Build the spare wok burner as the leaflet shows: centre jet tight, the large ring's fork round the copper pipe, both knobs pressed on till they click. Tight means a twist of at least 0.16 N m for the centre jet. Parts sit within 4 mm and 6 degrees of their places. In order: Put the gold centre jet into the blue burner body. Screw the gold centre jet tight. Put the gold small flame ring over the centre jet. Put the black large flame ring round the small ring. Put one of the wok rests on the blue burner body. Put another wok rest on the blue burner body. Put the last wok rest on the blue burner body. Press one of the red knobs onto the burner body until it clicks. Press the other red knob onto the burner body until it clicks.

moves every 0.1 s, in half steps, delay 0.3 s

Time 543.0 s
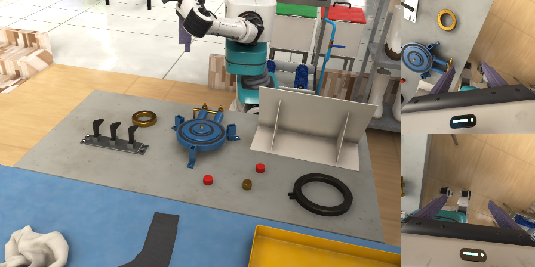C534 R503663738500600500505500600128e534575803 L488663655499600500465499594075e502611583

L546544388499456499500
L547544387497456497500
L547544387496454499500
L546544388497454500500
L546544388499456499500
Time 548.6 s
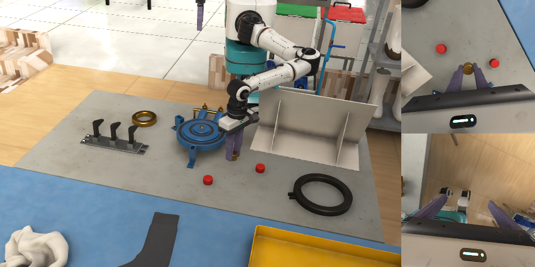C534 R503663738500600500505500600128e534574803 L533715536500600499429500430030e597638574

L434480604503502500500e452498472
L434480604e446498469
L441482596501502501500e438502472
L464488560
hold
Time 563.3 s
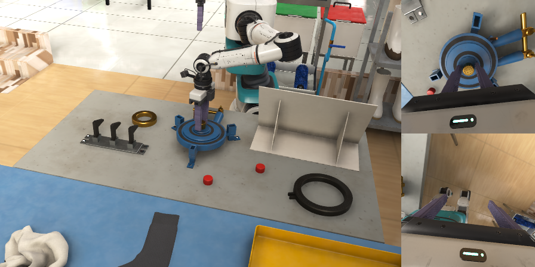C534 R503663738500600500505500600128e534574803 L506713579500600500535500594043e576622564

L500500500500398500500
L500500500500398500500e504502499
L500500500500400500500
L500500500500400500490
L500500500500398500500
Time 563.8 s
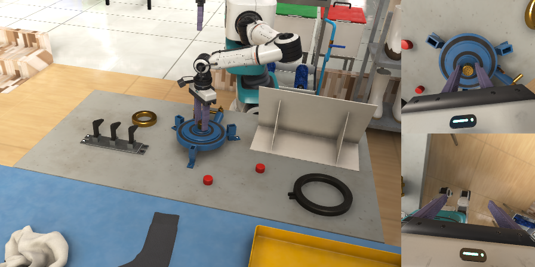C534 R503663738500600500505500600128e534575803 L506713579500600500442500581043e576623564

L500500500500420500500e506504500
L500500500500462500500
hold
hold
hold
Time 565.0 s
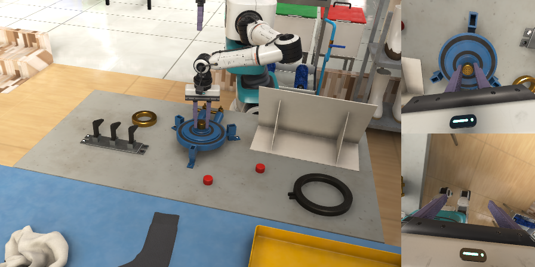C534 R503663738500600500505500600128e534574803 L506713579500600500400500500034e576623564

hold
L497500500500524500500
L497500500500566500500
L497500500500594500500
L497500500500602500500e497502500
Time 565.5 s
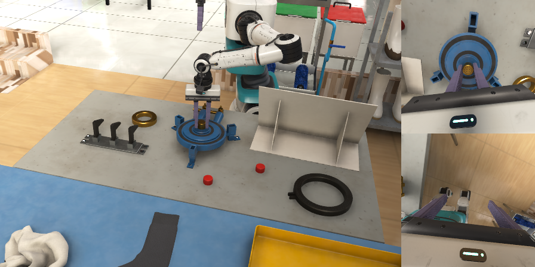C534 R503663738500600500505500600128e534574803 L506713579501600500400501502031e576623564

L497500500500602500500
L497500500500604500500
L497500500500604500500e501502499
L497500500500604500500
L497500500500604500500
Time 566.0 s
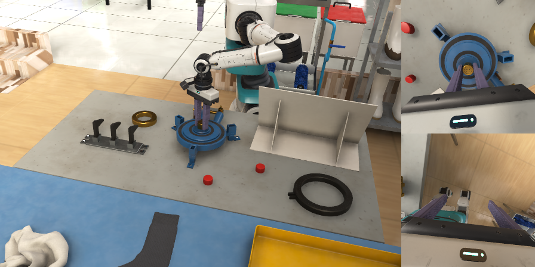C534 R503663738500600500505500600128e534575803 L506713579501600500438500579031e576623564

L497500500500604500500
L497500500500602500500e500502500
L497500500500602500500
L497500500500604500500
L497500500500604500500e500502500
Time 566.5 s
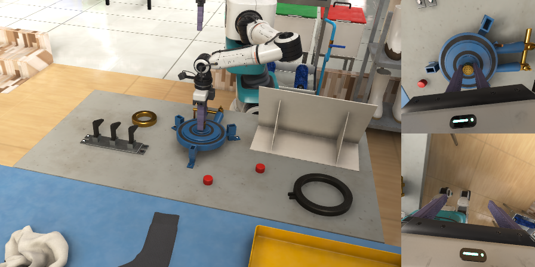C534 R503663738500600500505500600128e534574803 L506713579500600500540500592031e576622564

L497500500500604500500
L497500500501604499500
L497500500501604499500
L497500500500604500500e497502500
L496500499500604500500
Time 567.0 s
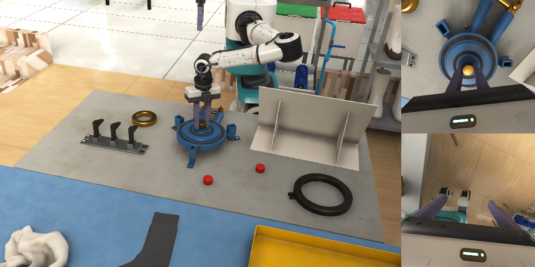C534 R503663738500600500505500600128e534574803 L506713579500600500598500517031e576622564

L496500499500604500500
L496500499500602500500e499502499
L496500499500602500500
L496500499500604500510
L496500499500604503508
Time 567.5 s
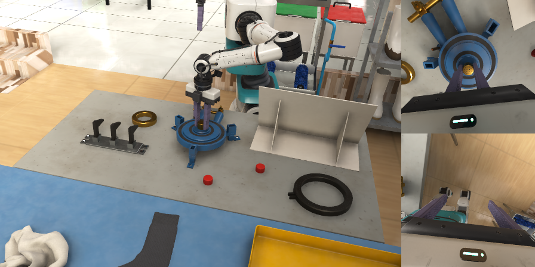C534 R503663738500600500505500600128e534575803 L506713579501600500576500435031e576621564

L496500499500580503513e501500501
L500500500500538500500
L501500501500486500500
L503500500500436500500
L501500499500406500500e500506500
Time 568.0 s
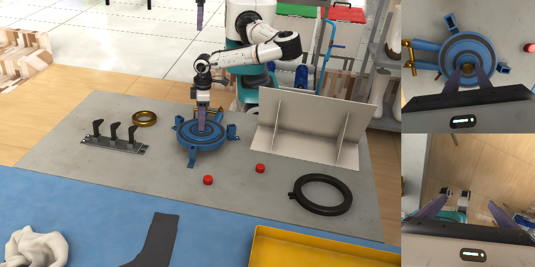C534 R503663738500600500505500600128e534574803 L506713579500600500502500400041e576621564

L500500500500398500500
L500500500500398500500
L500500500500398500500
L500500500500398500500e497506500
L500500500500400500500
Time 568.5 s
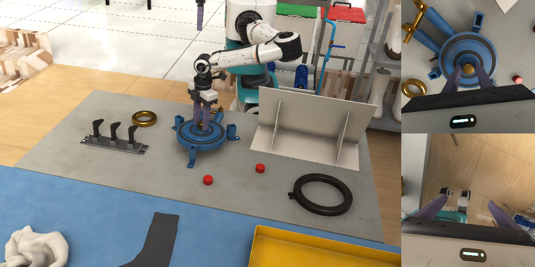C534 R503663738500600500505500600128e534574803 L506713579500600500567500425044e576622564

L500500500500400500500
L500498500500398500500e501506499
L500500500500398500500
L500500500500398500500
L500500500500398500500
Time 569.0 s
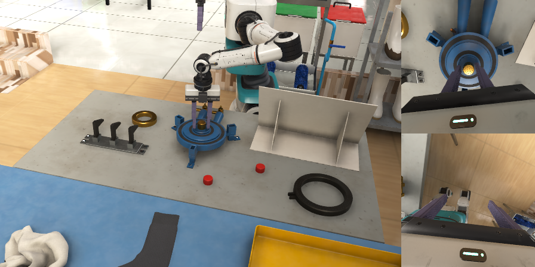C534 R503663738500600500505500600128e534575803 L506713579500600500599500513044e576622564

L500500500500398500500
L500500500500398500500e503506500
L500500500500398500500
L500500500500398500500
L500500500500398500500
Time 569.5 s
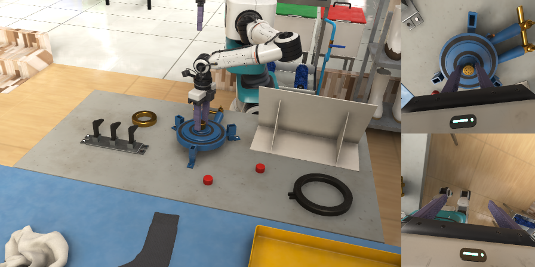C534 R503663738500600500505500600128e534574803 L506713579500600500544500590044e576622564

L500500500500398500500e500504500
L500500500500398500500
L500500500500400500500
L500500500500400500500e504504499
L500500500500398500490
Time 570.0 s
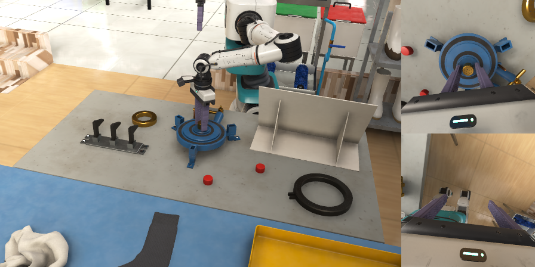C534 R503663738500600500505500600128e534574803 L506713579500600500450500586044e576623564

L500500500500398500500
L500500500500422500500
L500498500499462501500
hold
L499500501501500501500
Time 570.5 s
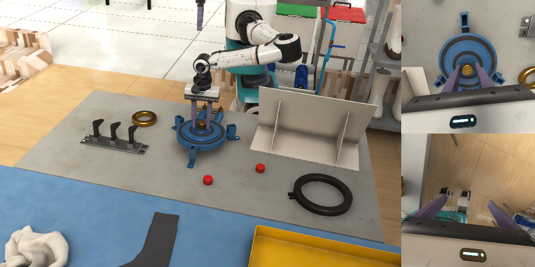C534 R503663738500600500505500600128e534574803 L506713579501600500400501505034e576623564

L499500501501502501466
hold
hold
L497500500500500500500
L497500500500524500500
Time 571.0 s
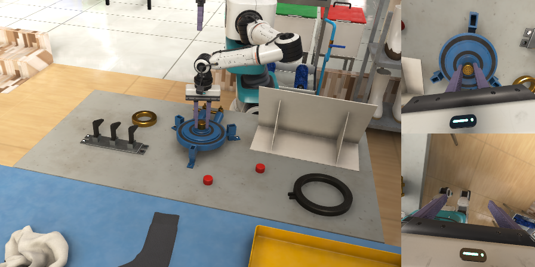C534 R503663738500600500505500600128e534574803 L506713579500600500400500500031e576623564

L497500500500566500500e500506500
L497500500500596500500
L497500500500606500500
L497500500500606500500
L497500500500606500500e499502499
L497500500500606500500
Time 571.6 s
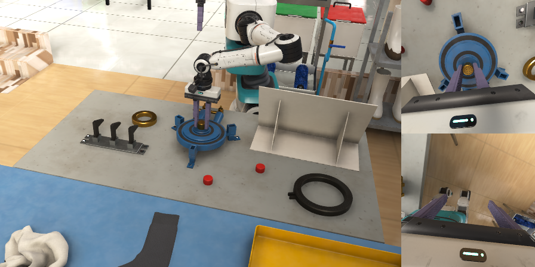C534 R503663738500600500505500600128e534575803 L506713579500600500409500542031e576623564

L497500500500606500500
L497500500500606500500e500502500
L497500500500606500500
L497500500500606500500
L497500500500604500500e499500499
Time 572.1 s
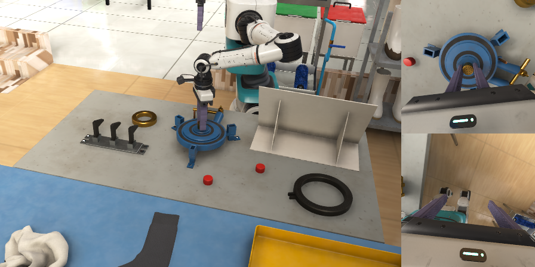C534 R503663738500600500505500600128e534574803 L506713579500600500486500599031e576622564

L497500500500604500500
L497500500500606500500
L497500500500606500500e500502500
L496500499500606500500
L496500499500606500500
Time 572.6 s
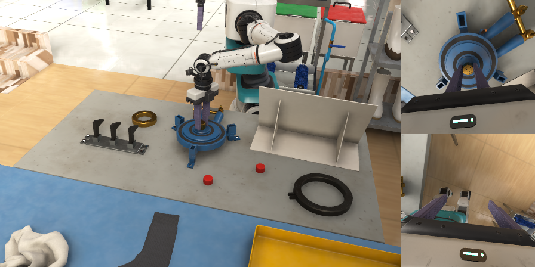C534 R503663738500600500505500600128e534574803 L506713579500600500582500557031e576622564

L496500499500606500500e497498500
L496500499500606500500
L496500499500606500500e499504499
L496500499500602500500
L496500499500596500500
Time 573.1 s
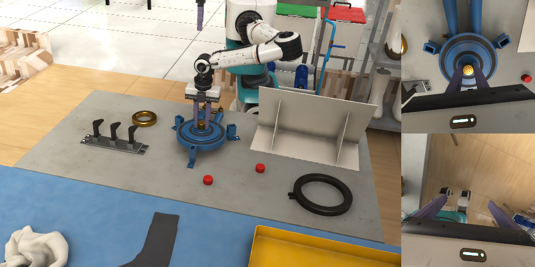C534 R503663738500600500505500600128e534575803 L506713579500600500592500462031e576622564

L496500499500594500500
L496500499499594501500e500502500
L499500501500572500500
L499500501500534500500
L500500500500512500500
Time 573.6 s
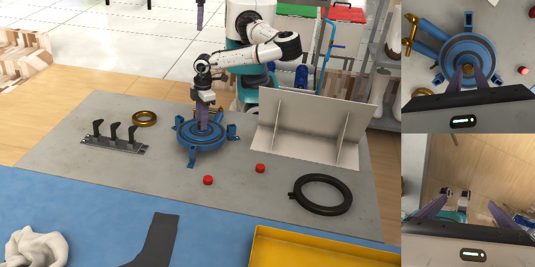C534 R503663738500600500505500600128e534574803 L506713579501600500525500403031e576622564

L500500500
hold
hold
hold
L501500499
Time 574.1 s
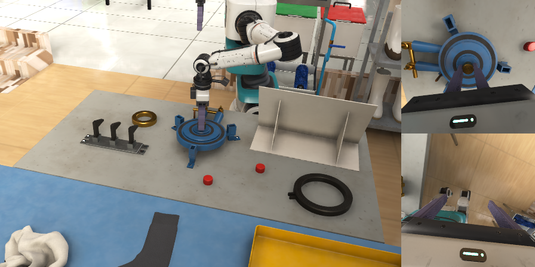C534 R503663738500600500505500600128e534574803 L506713579500600500502500400030e575622564

hold
hold
L503500500500502500513
hold
hold
hold
L500500500
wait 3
L499468501
L490440507
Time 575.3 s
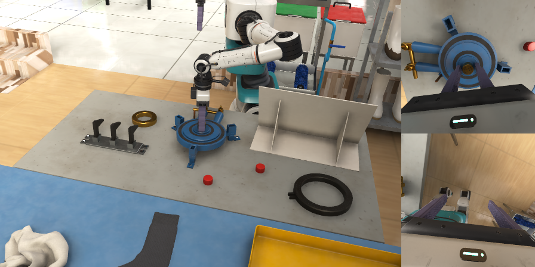C534 R503663738500600500505500600128e534574803 L506713579500600500501500400043e576621564

L466454523
L439484541500500500540
L418510554500500500540
L406524561500500500540
L404528566500500500540
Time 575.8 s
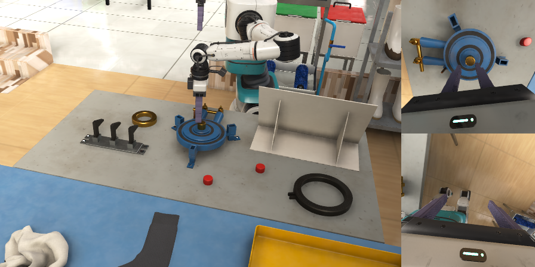C534 R504663738500600500505500600128e534574803 L501704582500600500501500400043e574622564

L404526566500500500540
L401526566501500501540
L401526566501500501540e387542529
L404528566500502503540
L401526566500502503532
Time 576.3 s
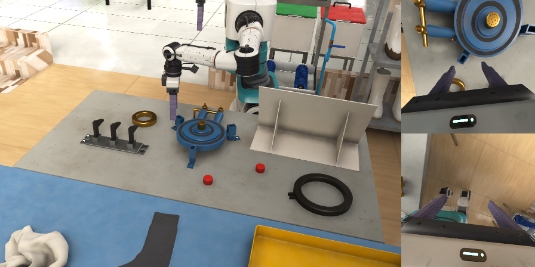C534 R503663738500600500505500600128e534574803 L475710600501600500501500400083e542634561

L403528564
L408526558
L444516537
hold
hold
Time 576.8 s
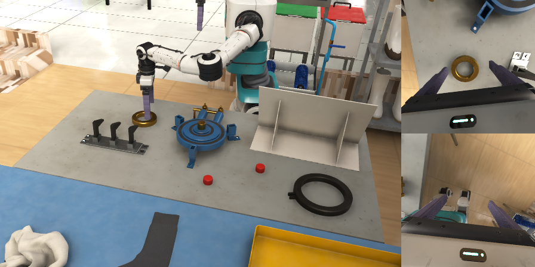C534 R503663738500600500505500600128e534574803 L448718618501600501500501400128e511646573

L500498497500500503500
L499504499
L501528496
L506554491499498501500
L504558493
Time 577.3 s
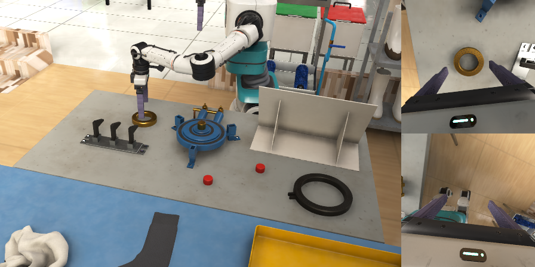C534 R503663738500600500505500600128e534574803 L444719621500600500500500400128e505648578

L501548499e500510503
L499526501
L500508500
L500500500
L500500500500500500460
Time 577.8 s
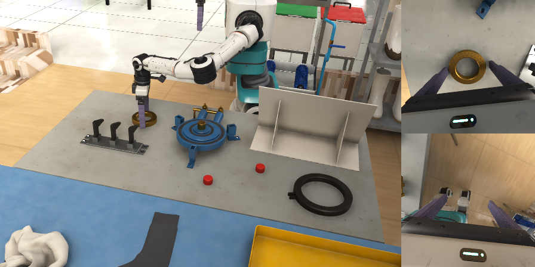C534 R503663738500600500505500600128e534574803 L444732620500600500501500400128e506651578

L500500500500500500460
L500500500500500500460
L500500500500500500460
L501500499500500500490
L501500499500500500490
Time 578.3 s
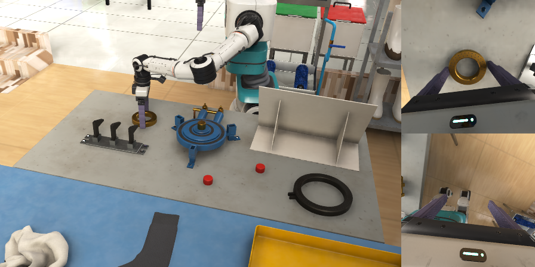C534 R503663738500600500505500600128e534574803 L444732620499600500501500400110e506651578

L500500500500500500490
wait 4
L501460499
L508424494
L528408480501494501500
L555414464500488500500
L573420452500486500500
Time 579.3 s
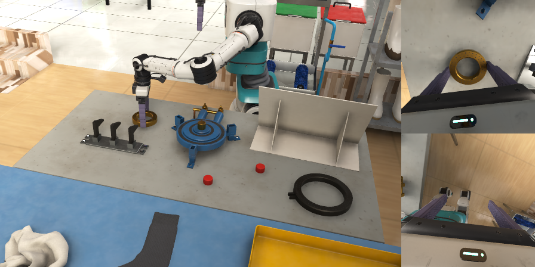C534 R503663737500600500505500600128e534574803 L445727619499600500501500400109e507649577

L586424444500484500500
L593432440500482497500
L594442439500482497500
L594460436500482500500
L599478434500482500500
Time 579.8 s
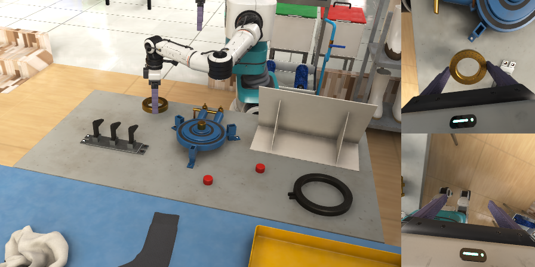C534 R503663738500600500505500600128e534574803 L463705608498600500513500401109e528638564

L603496433499482499500e633462494
L604512432499482499500e632466509
L604522432501482499500
L597524436501482499500
L561514461
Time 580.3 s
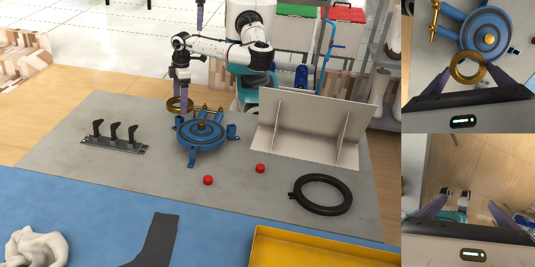C534 R503663738500600500505500600128e534574803 L490699590498600499530500405109e564627561

L521502487499496499500
hold
hold
hold
hold
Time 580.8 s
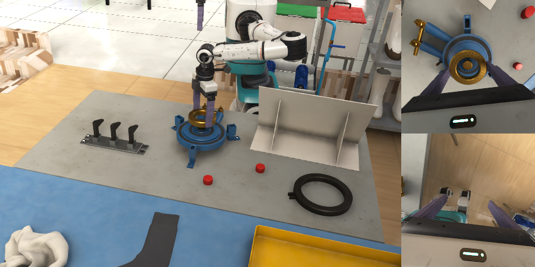C534 R503663738500600500505500600128e534574803 L507703579498600500540500408109e580622566

L499518501
L499538501
L499540499
L500534500
L499526501
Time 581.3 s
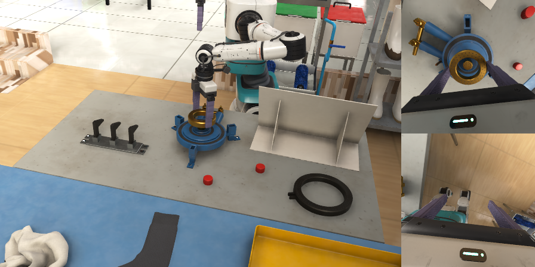C534 R503663738500600500505500600128e534574803 L507707579499600500540500408109e579622565

L500518500499500499500
L501510501
hold
L500500500
hold
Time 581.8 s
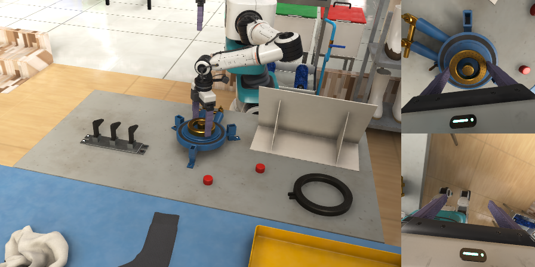C534 R503663738500600500505500600128e534574803 L506715579500600499540500408109e576622564

L500498500
hold
hold
hold
L500500500500500500516
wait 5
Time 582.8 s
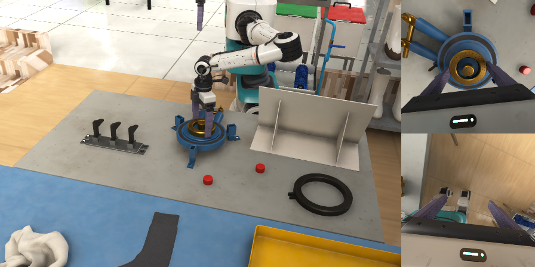C534 R503663738500600500505500600128e534574803 L506715579499600499540500408120e576622564

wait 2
L501464499500496500500
L507428496500488500500
L525422483500462500500
L545434469500432500482e564486529
L561456456501412501500e574486539
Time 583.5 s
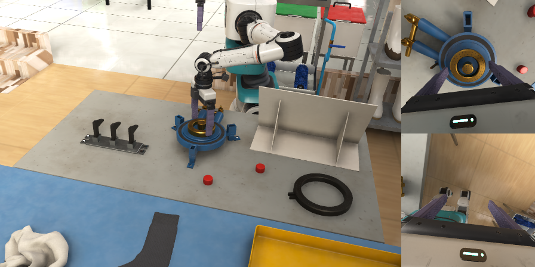C534 R503663738500600500505500600128e534574803 L506709578499600499542500409125e577622565

L573480449503402500500e571484545
L577502444501398499500e562482545
L580514442500398500500e555484546
L583518442500398500500e553488546
L583520442500398500500e541492541
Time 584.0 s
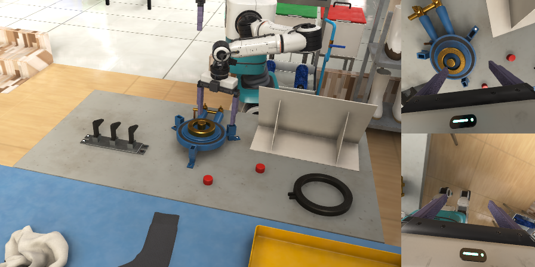C534 R503663738500600500505500600128e534574803 L522697568499600500593501462120e594617574

L580520442500398500500e533492535
L577518444501402499500
L561514459501426499500e500460517
L542510471499450499500e473418510
L532506476499460499500e458412503
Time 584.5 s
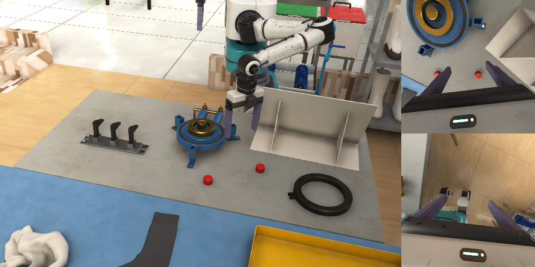C534 R503663738500600500505500600128e534574803 L544702552499600500582501557107e608615586

L531506477499460499500e466442500
L534508474500458500500e484474501
L551512463500436500500e494492500
L570516449500412500500e499500499
L579520443500400500500
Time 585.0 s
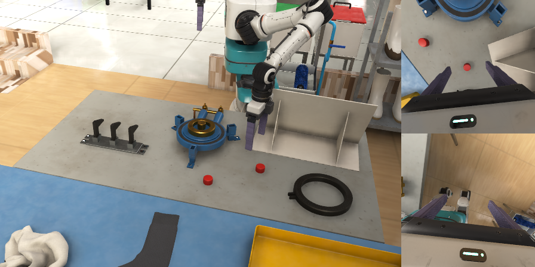C534 R503663738500600500505500600128e534574803 L556705544500600500545500589107e602599588

L582520443500398500500
L580518442500398500500
L582518440499400499500
L583520442499400499500
L582520443499398499500
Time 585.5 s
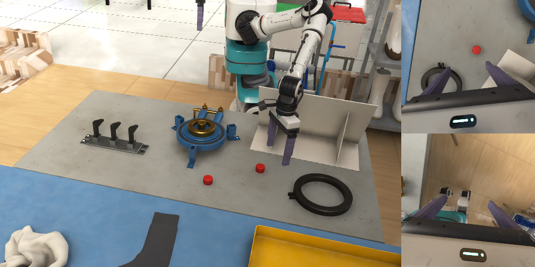C534 R503663738500600500505500600128e534574803 L578710528499600500451499587107e601601586

L582518443501398499500e480540466
L580518442500400500500
L572516444499410499500e493568473
L565514452499420496500e501582482
L555514462500434497500e491580483
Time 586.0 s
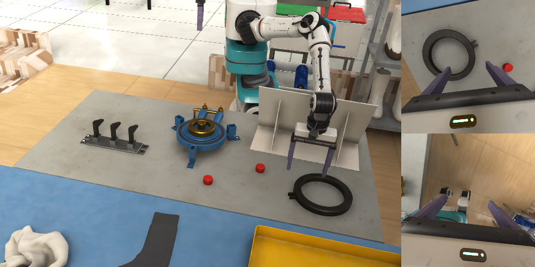C534 R503663738500600500505500600128e534574803 L599715513499600501401499517107e599609579

L531508480499462499500e493544487
L508502494
hold
hold
L500528503
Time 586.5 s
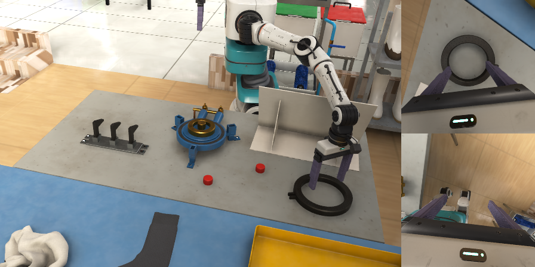C534 R503663737500600500505500600128e534574803 L612718504499600500408499460107e597628574

L499556507501502499500e504540501
Re501502501 L499558504e500548500
L500546500500500500520e496542499
L500526500
hold
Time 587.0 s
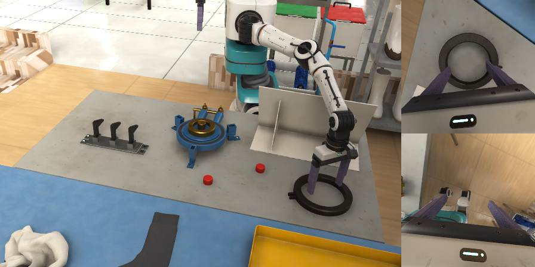C534 R503663738500600500505500600128e534574803 L611726505500600500408500461107e597632574

hold
hold
hold
hold
L501488499
